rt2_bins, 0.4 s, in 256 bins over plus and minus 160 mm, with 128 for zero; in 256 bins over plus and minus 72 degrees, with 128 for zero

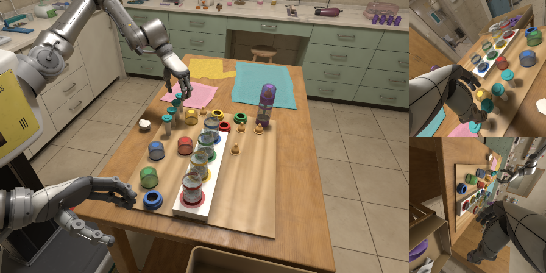R 618 -149 1053, 90 10 -42, -18 97 -16, 78, tips 11 4 134, 25 98 136, 6 98 135, -11 99 131. L 486 425 994, 0 0 -100, -95 31 0, 60, tips 12 -13 134, 25 -89 135, 7 -89 135, -11 -44 71. Base. Camera 858 -357 1499, -24 73 -64, 94 33 2

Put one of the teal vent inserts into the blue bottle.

0 128 128 128 128 128 128 64 128 128 128 128 128 128 128 128 128 128 128 128 125 131 126 128 128 128 107 128 128 128 128 128 128 128 128 128 128 128 128 128 128 128
